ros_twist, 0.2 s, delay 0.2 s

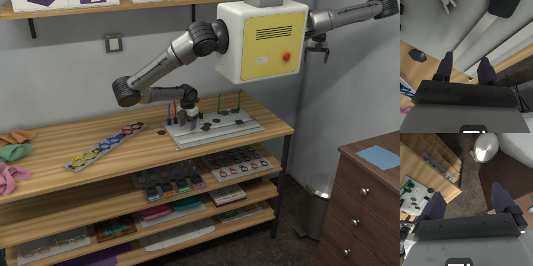R 241 -520 306, 0 0 -100, -57 -82 0, 94. L 262 201 66, 1 0 -100, -87 -49 -1, 53. Base. Camera -1198 810 959, 78 -36 -51, -42 -91 0

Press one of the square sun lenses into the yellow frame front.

right_twist: {linear: {x: 0.000, y: 0.000, z: 0.000}, angular: {x: 0.00, y: 0.00, z: 0.00}}
right_gripper: {position: 0.094}
left_twist: {linear: {x: -0.003, y: -0.171, z: 0.000}, angular: {x: 0.00, y: -0.01, z: -0.03}}
left_gripper: {position: 0.053}
cmd_vel: {linear: {x: 0.000, y: 0.000}, angular: {z: 0.00}}
